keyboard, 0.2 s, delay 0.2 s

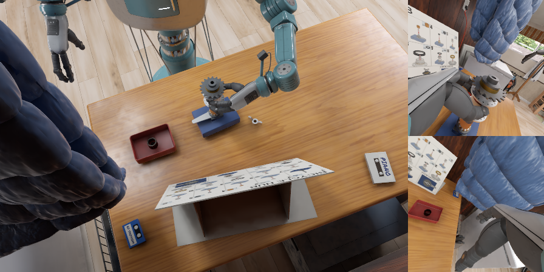R -447 690 621, 0 100 0, -14 0 -99, 96, tips 15 -12 123, 21 106 124, 4 106 125. L -55 833 574, -84 36 41, 44 0 90, 37, tips 16 -19 124, 23 -71 125, 6 -71 125. Base. Camera 988, -9 88 46, 99 11 0

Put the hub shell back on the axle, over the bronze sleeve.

L> s1 x15
